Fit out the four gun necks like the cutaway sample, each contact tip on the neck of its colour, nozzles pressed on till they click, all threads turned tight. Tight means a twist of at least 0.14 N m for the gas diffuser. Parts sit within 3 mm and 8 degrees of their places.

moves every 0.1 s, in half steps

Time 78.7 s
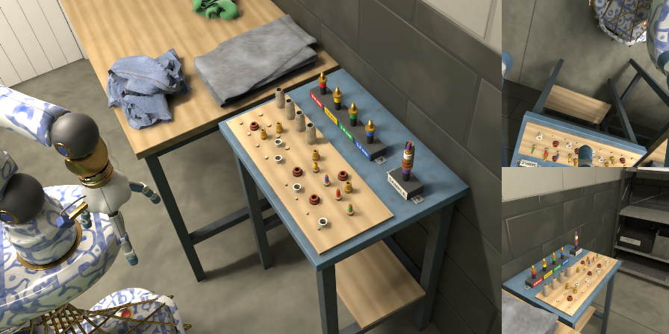C548 R413708401500600500467500595142t500418647i571541647m429541647e340631430

hold
B502500500
B507499501
B513497503
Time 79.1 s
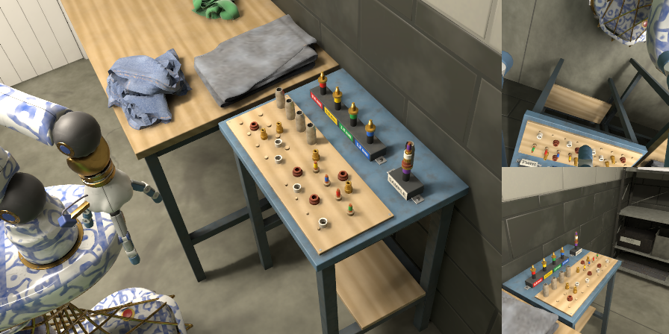C548 R415707401500600500467500594142t500418647i571541647m429541647e341631430

B520496505
B527495506
B533494507
B538493508
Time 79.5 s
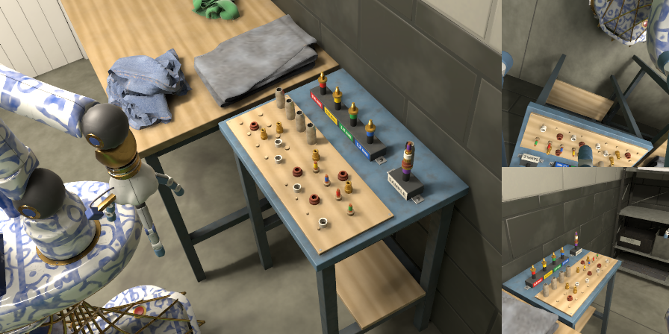C548 R426707404500600500466500594142t500418647i571541647m429541647e351631432

B542493509
B546492510
B549491510
B552491511
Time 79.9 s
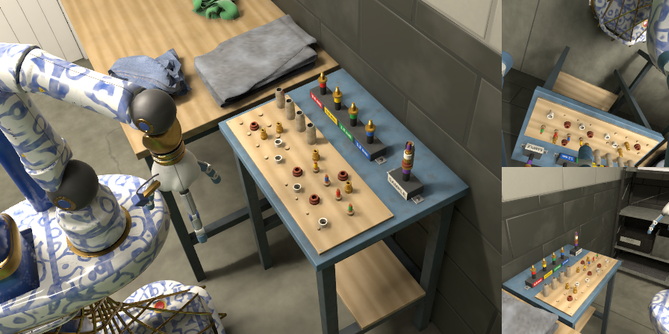C548 R447708411500600500463500593142t500418647i571541647m429541647e370631436

B553491511
B552491511
B551491511
B549491510
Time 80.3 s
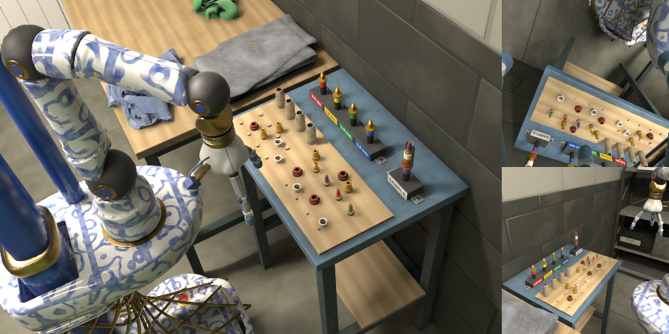C548 R469708418500600500460500592142t500418647i571541647m429541647e391631441

B546492510
B542492509
B538493508
B532494507
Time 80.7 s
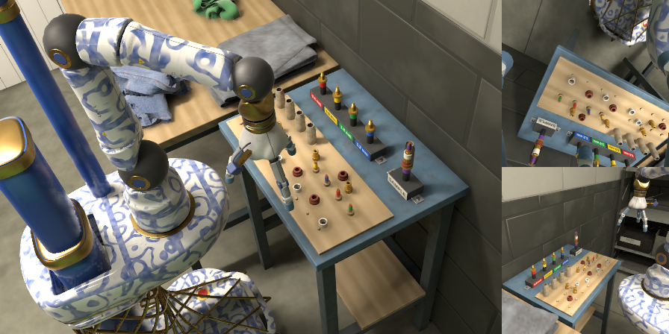C548 R487708424500600500458500591142t500418647i571541647m429541647e408631445

B526496505
B520496504
B513497503
hold
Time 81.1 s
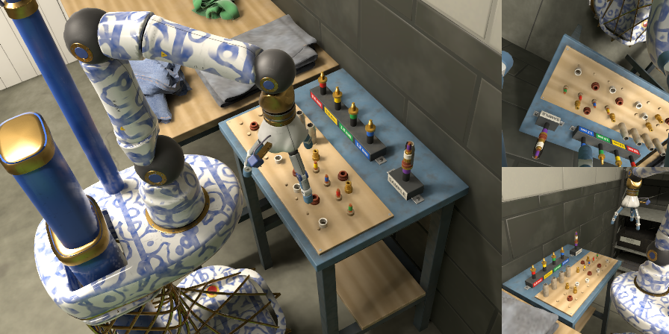C548 R494708427500600500457500590142t500418647i571541647m429541647e417631447

hold
hold
hold
R491492536500510500500
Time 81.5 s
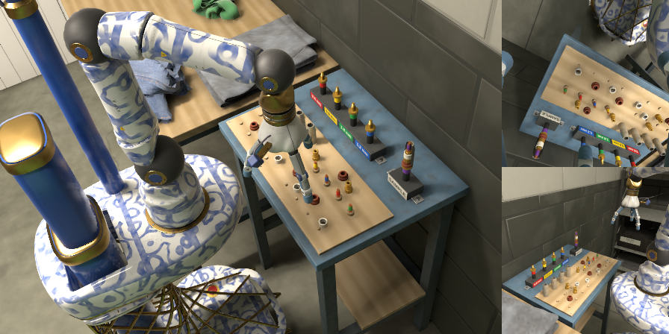C548 R494707428500600500457500590142t500418647i571541647m429541647e417631447

R478482570500518500500
R471476588500522500500
R473478590501524501500
R473478590501524501500
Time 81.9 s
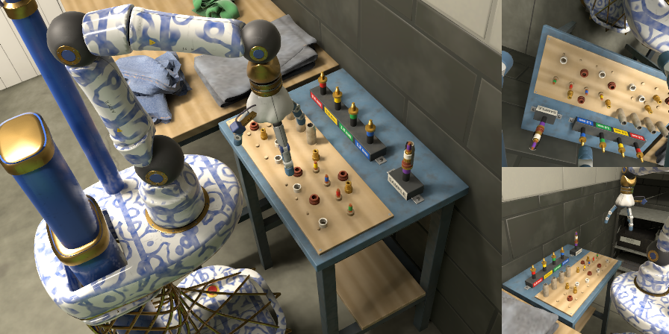C548 R488703445500600499473501596142t500418647i571541647m429541647e409632448

R473478590503522500500
R473478590503522500500
R474478588503524503500
R475478590503524503500
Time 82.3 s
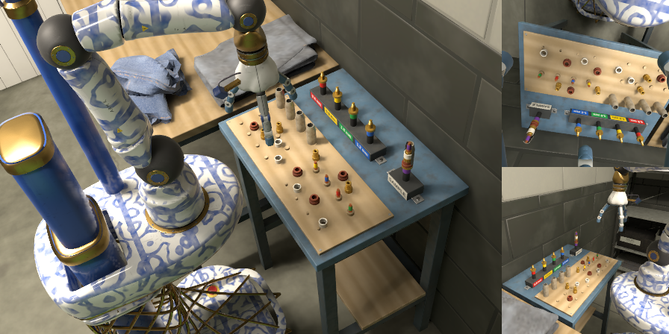C548 R483699463500600499490501599142t500418647i571541647m429541647e404633449

R473478590501522501500e492502512
R473478590501522501500
R475480584501522501500
R484486554503514500500
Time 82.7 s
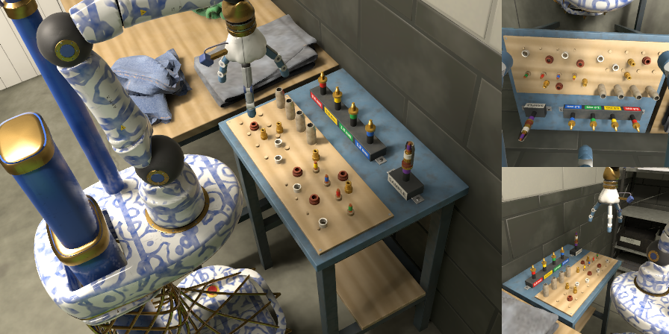C548 R478695481500600498505502600142t500418647i571541647m429541647e403633451

R493494521
hold
R501500501501500501500
R500500500
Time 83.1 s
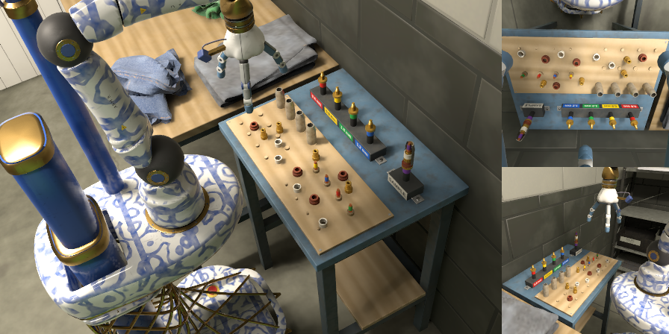C548 R477694482500600499506501600142t500418647i571541647m429541647e403633451

R501502499t500503500i498499500m502499500
R510510493t500508500i493496500m507496500
R518518487t500512500i490494500m510494500
R521526484t500511500i490495500m509495500
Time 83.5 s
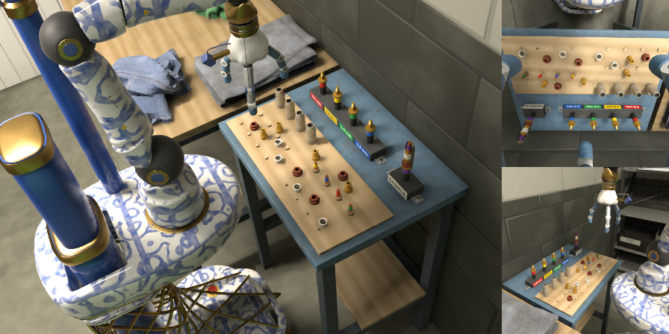C548 R480697480500600500506500600128t500428647i562536647m438536647e404633451

R518530484t500508500i491495500m509495500
R518530484500498500500t500506500i491495500m509495500
R517530485t500505500i491494500m509495500
R517532485t500505500i491495500m509495500
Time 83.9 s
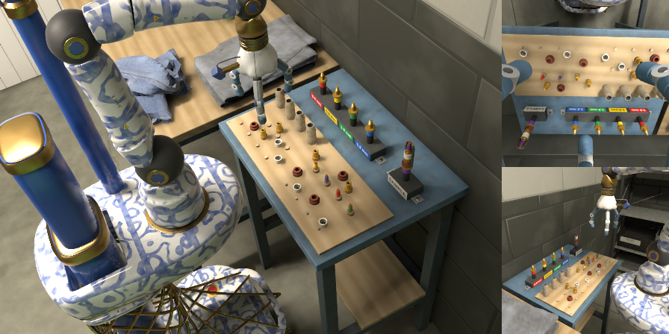C548 R483703477499600500505500600107t500436647i552530647m448530647e408632451

R515530487t500506500i491495500m509495500
R515530487t500507500i490495500m509494500
R517532488t500508500i490494500m510494500
R515532487t500508500i490494500m510494500
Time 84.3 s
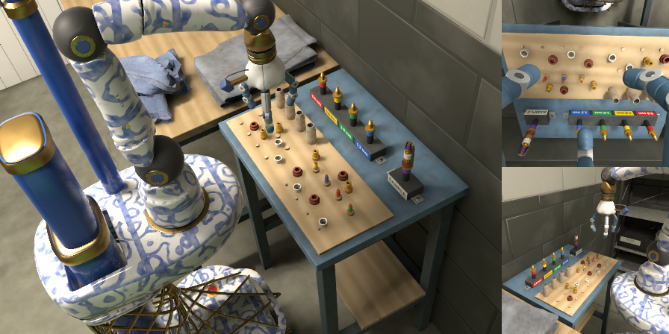C548 R487710474499600500505500600084t500445647i541524647m459524647e411631451

R515532487500498500500t500508500i490494500m510494500
R515532487t500508500i489494500m511494500
R515532487t500509500i489493500m511494500
R514532488500498497500t500512500i489493500m511494500
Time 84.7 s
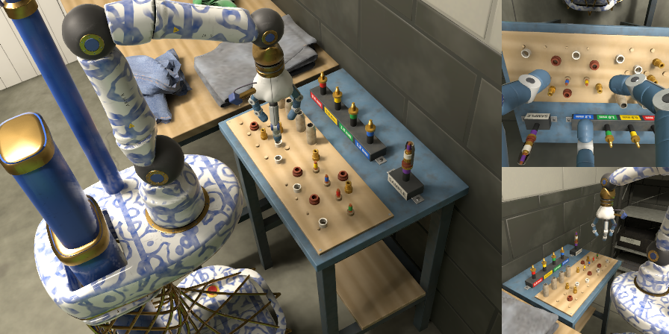C548 R490717472499600500504500600058t500455647i529517647m471517647e415631451

R514532488t500512500i490494500m511494500
R514532488t500513499i494497499m505497499
R514532488t500513499i496498499m505497499
R514534488500498500500t500505499i497499499
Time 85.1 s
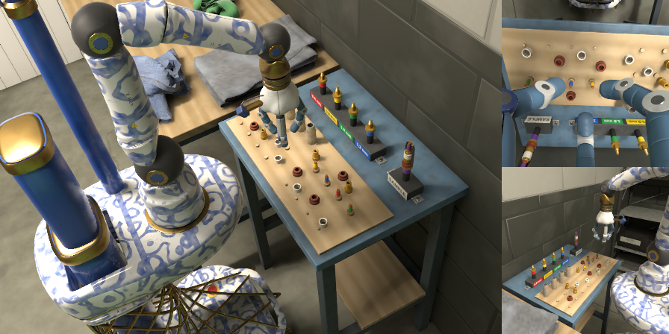C548 R493724469500600500503500600036t500471646i521512646m479512646e420630451

R514534488t500506497i488493495m512493495
R514532488t500501500i499500500m501500500
R514532488t500503501i502501501
R512534490t500501502
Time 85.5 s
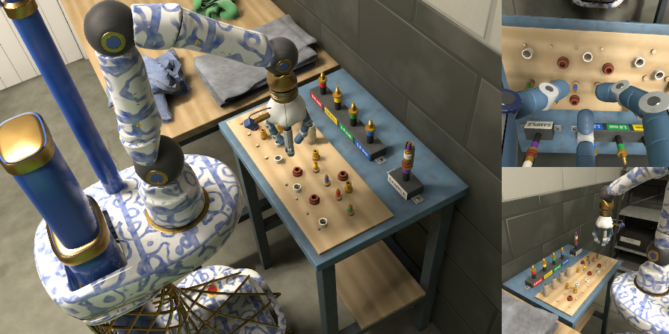C548 R496731467499600500502500600030t500474646i518511646m482511646e426630451

R512534490499498499500t500503501
R512532490t500507497i491494496m509495496
R512534490t500515493i480488489m519489489
R514534488t500500501i502501501m498501501
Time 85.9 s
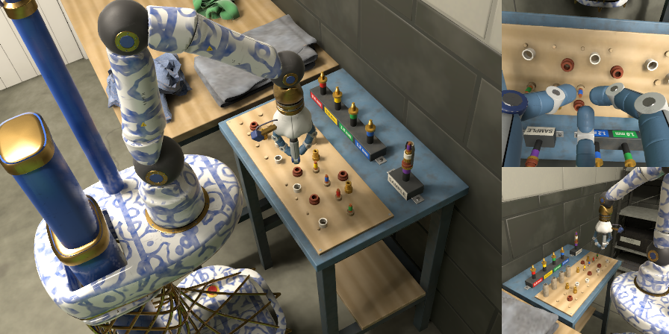C548 R498738465500600500501500600007t500484642i508504641m492505641e432631451

R511534488500498500500
R511534488t500492504
R512534490
R512534490
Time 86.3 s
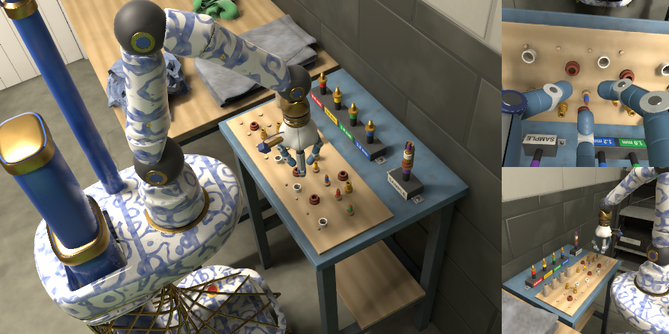C548 R501745463499600500500500600030t500477647i520511647m481512647e439632451

R511534491m499500500
R511534491501498499500
R511534491
R510534490
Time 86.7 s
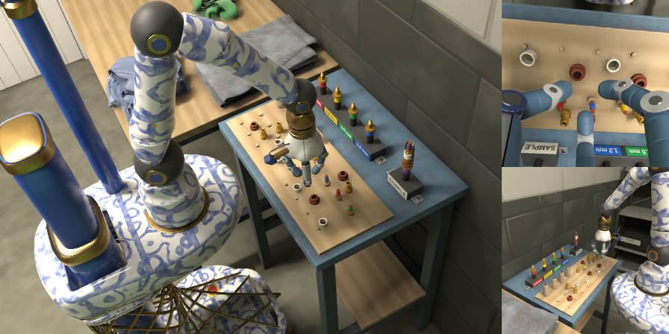C548 R503752461500600501499499600031t500477647i520512647m480511646e446633451

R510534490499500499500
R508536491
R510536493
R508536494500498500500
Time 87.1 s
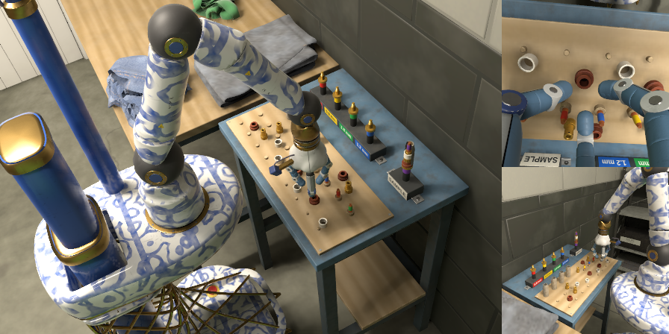C548 R505760459500600500499500600031t500477647i520512647m480511646e453636450

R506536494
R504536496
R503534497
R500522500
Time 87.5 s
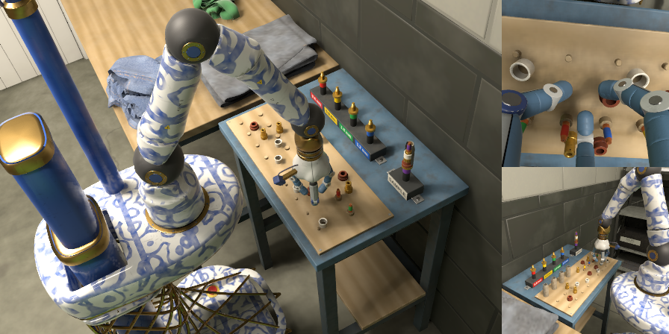C548 R506767458499600500498500600031t500477647i520512647m480511646e460639450

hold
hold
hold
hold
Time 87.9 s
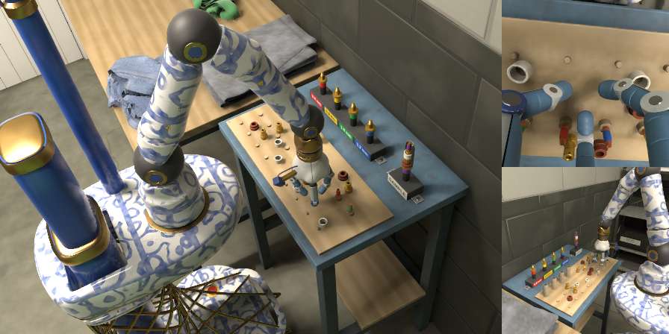C548 R506768458500600500498500600031t500477647i520512647m480511646e461639450

R499482510500484500500
R498464523500464500500
R494464544500442500500
R489476561500426500500
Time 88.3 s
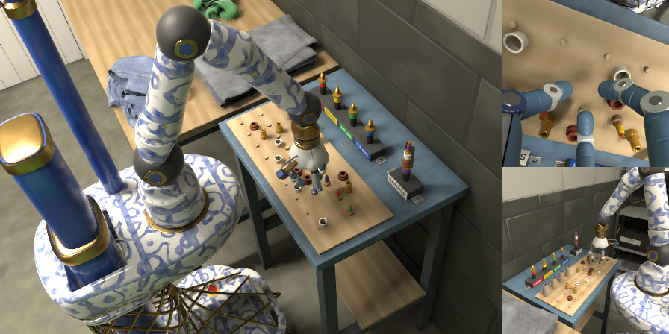C548 R505762465500600500468500595031t500477647i520512647m480511646e456637451

R489498567500424500500
R490516560501434499500
R494530538501456501500
R496534516501476501500
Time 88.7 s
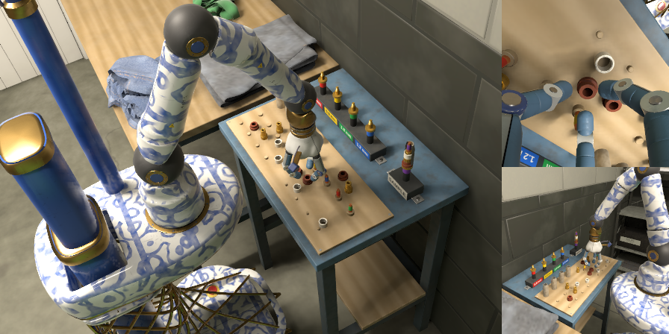C548 R503766475499600499433500574031t500477647i520512647m480511646e459638453

R499522504500490500500
R500508500
hold
hold
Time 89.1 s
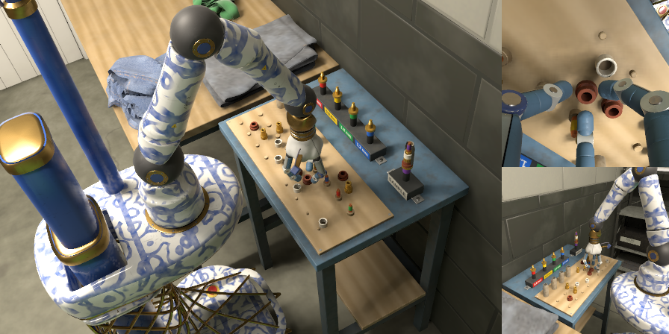C548 R503768475500600499431500572031t500477647i520512647m480511646e462639454

R500506506
R500514508
R500520508
R500520503
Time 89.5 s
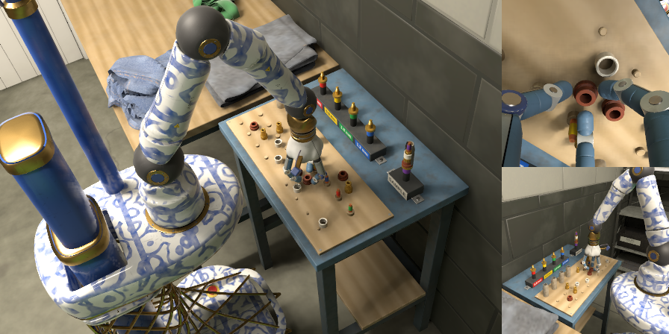C548 R503771476500600499431500573031t500477647i520512647m480511646e464641455

R500512500
hold
hold
Rt500503500i497498500m502499500
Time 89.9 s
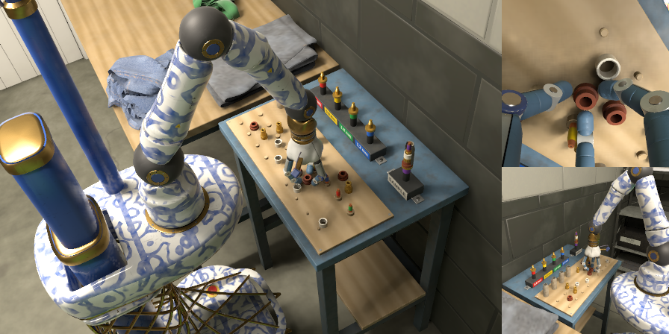C548 R504772476500600499431500572031t500477647i520512647m480511646e465641455

Rt500505500i495497500m504498500
Rt500505500
Rt500505500i495497500m504498500
Rt500505500i495497500m504498500
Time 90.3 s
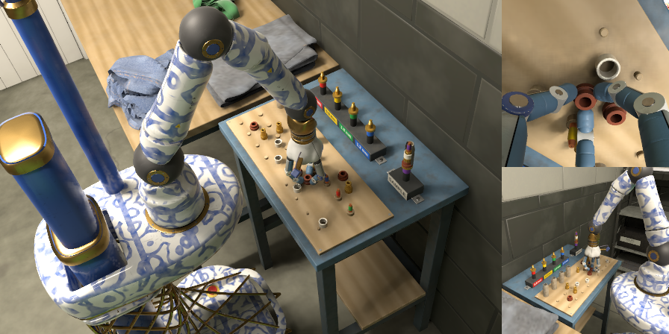C548 R504772476500600499431500573020t500482647i515509647m484509647e465641455

Rt500505500i495497500m504497500
Rt500502499i497498498m502499499
Rt500504498i493496496m506496497
R500500500t500504497
R500490500i494497497m505497497
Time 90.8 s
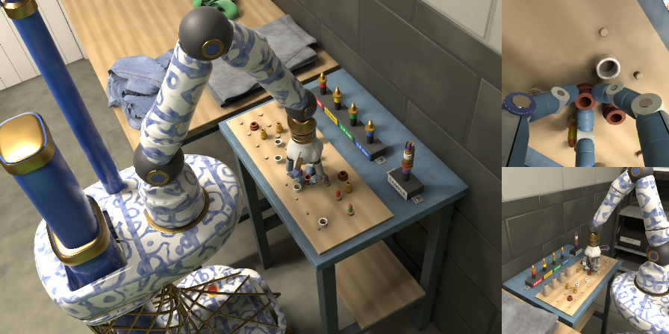C548 R503771476500600499431500573017t500484647i514508647m485508647e465641455

R500476500
R500462500
R503454503
R519440509501508501500
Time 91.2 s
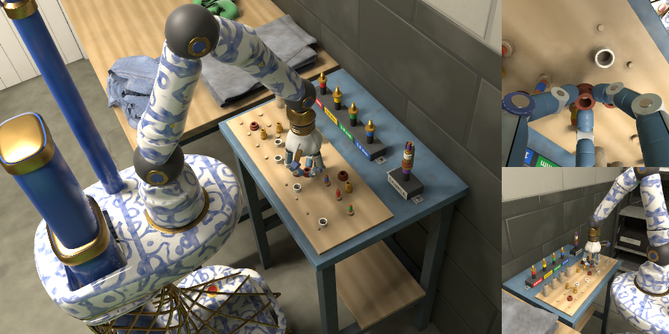C548 R504763477500600499432501573017t500484646i514508647m485508646e460638454

R537430522501514501500
R562430534500522500500
R579436545500526500500
R589446551500530500500
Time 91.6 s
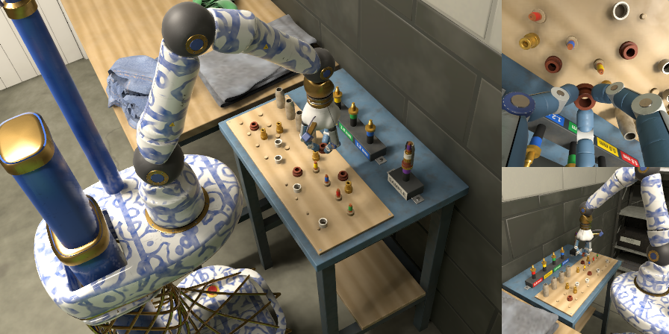C548 R517749484500600500444500583017t500484646i514508647m485508646e458638455

R593452553500532500500
R596460556500532500500
R598466557500530500500
R593478553500526500500
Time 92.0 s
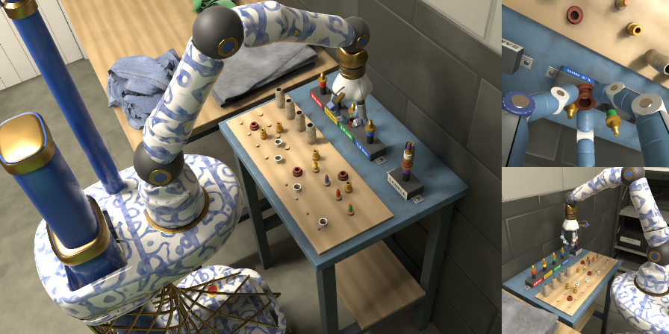C548 R537740495499600500464500593017t500484646i514508647m485508646e470645460

R583490549501522499500
R557514532500514497500
R530528518500508497500
R513524507
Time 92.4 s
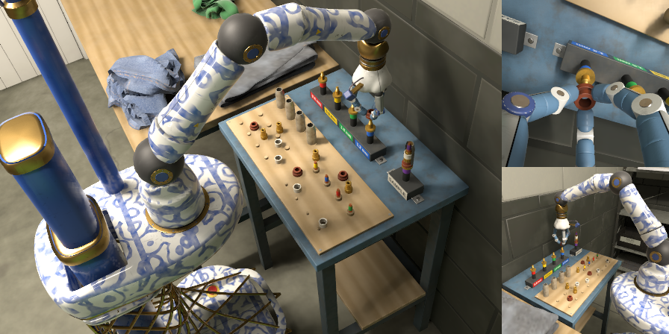C548 R547742501499600500472500596017t500484646i514508647m485508646e480654465

hold
hold
hold
R496506499
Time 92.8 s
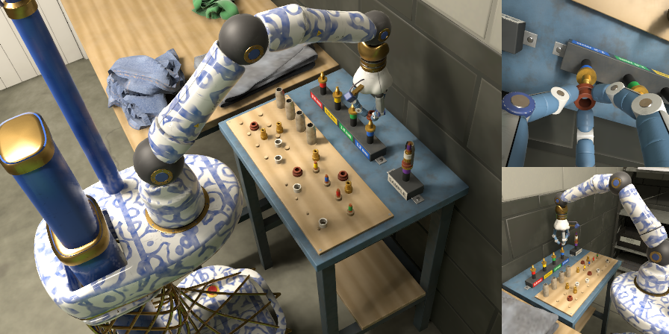C548 R547744501500600500473500596017t500484646i514508647m485508646e480654466

R493512499
R494514500i495496497
R497514500
R500514500
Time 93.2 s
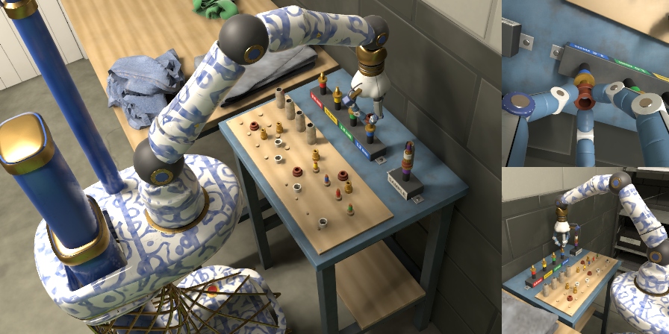C548 R546747501500600500473500596017t500484646i514507647m485508646e480654466

R500514500
R500514500
R499514499
R500518500
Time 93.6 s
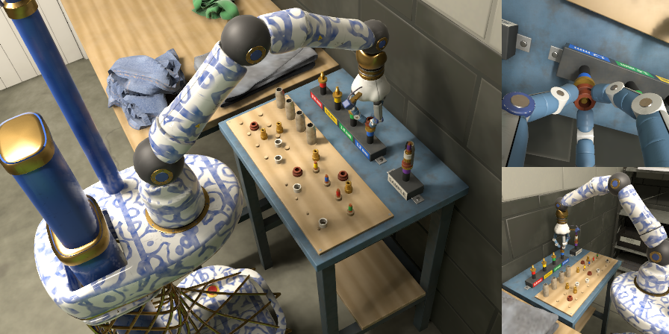C548 R547749501500600500472500596017t500484646i513507646m485508646e481655466

R499522499
R500518500
R499506499
hold
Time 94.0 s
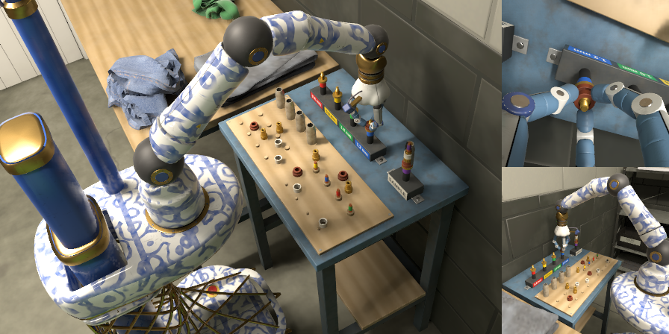C548 R547752501500600500472500596017t500484646i513507646m485508646e482656466

Ri496497498m505498498
Rt500503499i497498499m504498499
Rt500501500i499499500m501499500
Rt500499500i501500500m499500500
R500500500t500499500i501501500m499501500
Rt500498500i502501500m499501500
Rt500497500i502501500m498501500
Rt500496500i504502500m497502500
hold
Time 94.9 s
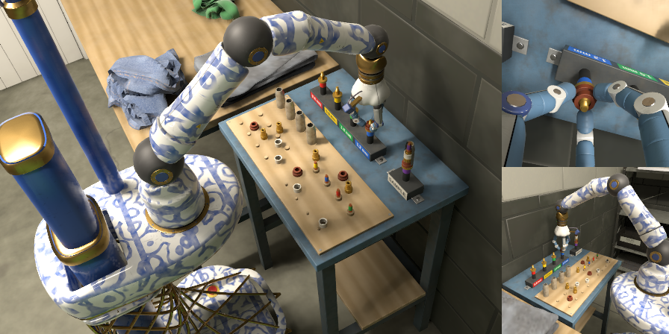C548 R547752501500600500473500596024t500480646i516509647m482510646e482656466

Rt500498500i504502500
hold
R500498500t500499500i502501500
Ri501501500
R500492500
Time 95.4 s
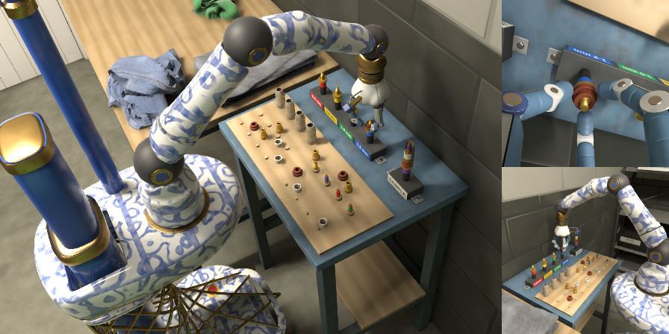C548 R547752501500600500473500596030t500477647i520511647m480511646e482656466

R500476500
R497460494500502500500
R482456478500516500500
R466466457500532500500
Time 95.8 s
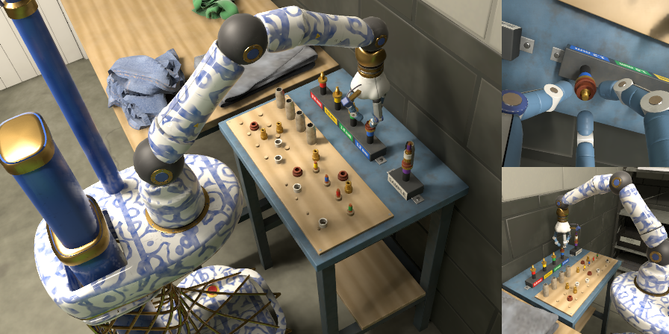C548 R545746500501600500477500597030t500477647i520511647m480511646e479653465

R450494439500546500500
R443526429500556503500
R443550429500562503500
R447562433499562501500
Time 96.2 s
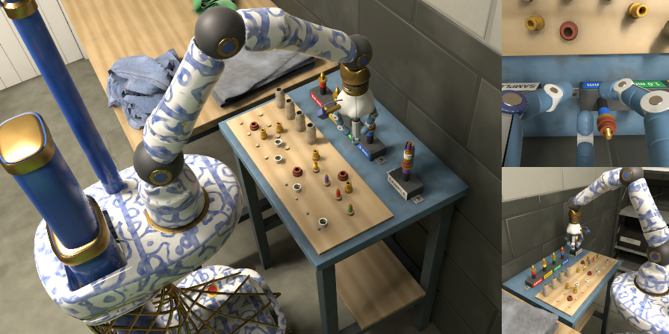C548 R534750486500600500515499599030t500477647i520511647m480511646e470645460

R456568445499554501500
R465570456499546501500
R478564474500530500500
R488552489500518500500
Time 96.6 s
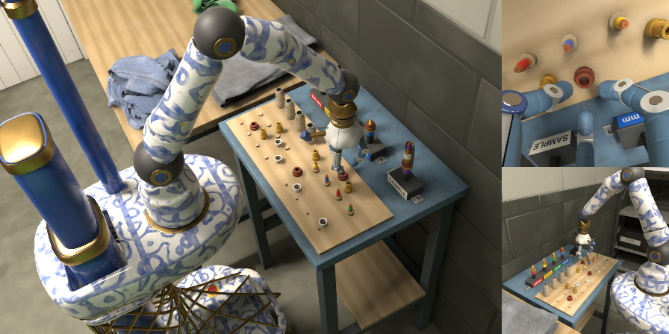C548 R527764477500600500546500589030t500477647i520511647m480511646e471646460

R497530497
hold
hold
hold
hold
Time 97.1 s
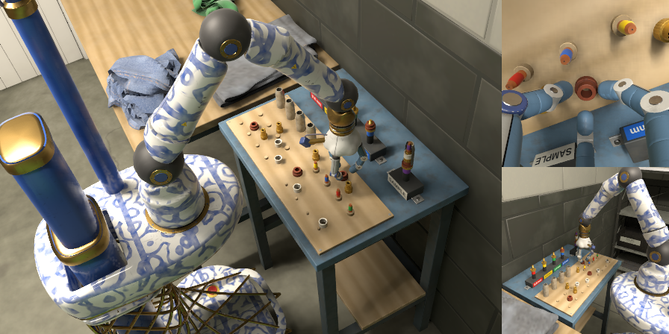C548 R526768477500600500549500587030t500477647i520511647m480511646e473647460

R500508500
R499514501
R499518501
R500514500
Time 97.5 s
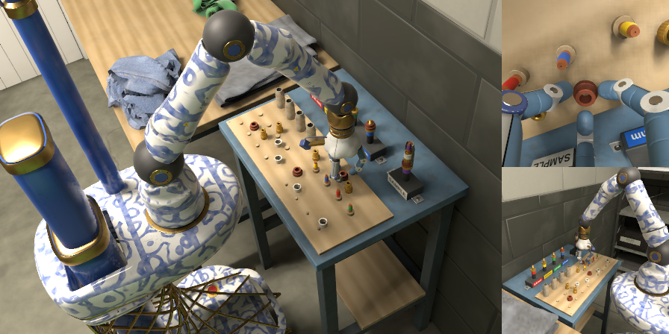C548 R526771477500600500549500587030t500477647i520511647m480511646e474648461

R500510500
hold
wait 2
Rt500505500i496498500m504498500
hold
